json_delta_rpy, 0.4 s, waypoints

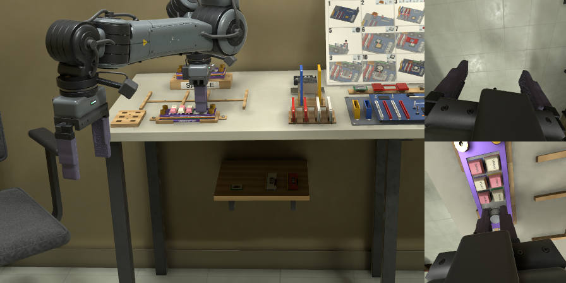R 257 -92 36, 0 0 -100, 28 -96 0, 19. L 167 628 169, 0 0 -100, 0 -100 0, 94. Base. Camera -470 1595 616, 36 -87 -35, -93 -37 -5

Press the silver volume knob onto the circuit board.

{"right": {"position": {"x": 0.8, "y": -0.2, "z": 4.2}, "rotation": {"roll": -0.4, "pitch": 0.3, "yaw": 0.0}, "grip": 0.13}, "left": {"position": {"x": -0.8, "y": -0.6, "z": 0.0}}, "base": {"forward": -0.1, "left": -0.1, "turn_left": 0.0}}
